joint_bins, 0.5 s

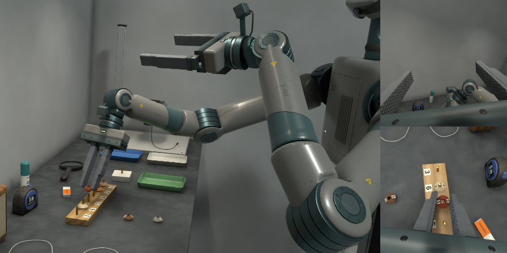R joints 61 9 -41 64 -122 83 -30, 802 -4 73, 23 47 -85, 90 -43 1, 25. L joints 61 46 -28 136 47 -64 -122, 625 149 469, 82 -57 -7, -52 -79 32, 128. Torso joints 672. Camera 633 1134 523, -8 -97 -22, -99 6 9

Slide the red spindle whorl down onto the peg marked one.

127 128 128 128 128 127 128 44 128 128 128 128 128 128 128 255 128
